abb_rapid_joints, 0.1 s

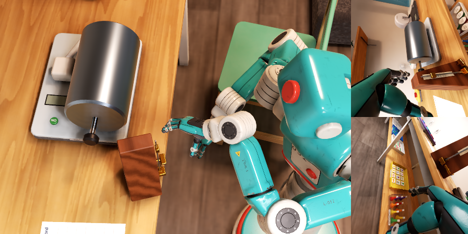R joints -55 26 25 138 31 -43 6, 167 -249 708, 0 0 -100, 100 0 0, 63, tips 10 -8 81, 16 69 82, 4 70 83, -6 27 44, -14 26 40. L joints 96 -12 -63 96 50 -80 5, 302 -191 1005, 55 -10 -83, -4 99 -15, 63, tips 10 8 81, 14 -69 82, 3 -70 83, -8 -70 80, -19 -69 68. Torso joints 262. Camera 640 278 2155, -28 -40 -87, -78 62 -4
T_ROB_R: MoveAbsJ [-55.2,26.3,25.2,138.0,30.9,-43.0,6.2], vmax, fine, tool0;
T_ROB_R: g_MoveTo 63.4;
T_ROB_R: Set_thumb [9.9,-7.7,81.3];
T_ROB_R: Set_index [15.9,69.4,82.1];
T_ROB_R: Set_middle [4.3,69.8,82.7];
T_ROB_R: Set_ring [-6.2,26.8,43.6];
T_ROB_R: Set_little [-14.3,26.1,39.7];
T_ROB_L: MoveAbsJ [96.3,-12.4,-62.6,96.0,49.9,-80.1,4.9], vmax, fine, tool0;
T_ROB_L: g_MoveTo 63.4;
T_ROB_L: Set_thumb [9.9,7.6,81.3];
T_ROB_L: Set_index [13.9,-69.4,82.1];
T_ROB_L: Set_middle [2.7,-69.7,82.7];
T_ROB_L: Set_ring [-8.3,-70.2,80.2];
T_ROB_L: Set_little [-18.6,-68.7,67.6];
Set_torso [261.8];

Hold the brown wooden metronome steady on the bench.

T_ROB_R: MoveAbsJ [-55.6,24.0,25.6,139.2,29.2,-41.0,5.9], vmax, fine, tool0;
T_ROB_R: g_MoveTo 52.4;
T_ROB_R: Set_thumb [9.9,2.8,82.3];
T_ROB_R: Set_index [15.9,59.9,83.1];
T_ROB_R: Set_middle [4.3,60.8,82.7];
T_ROB_R: Set_ring [-6.2,26.8,43.9];
T_ROB_R: Set_little [-14.2,26.2,39.7];
T_ROB_L: MoveAbsJ [97.1,-12.1,-63.2,96.3,50.0,-79.2,4.5], vmax, fine, tool0;
Set_torso [259.3];
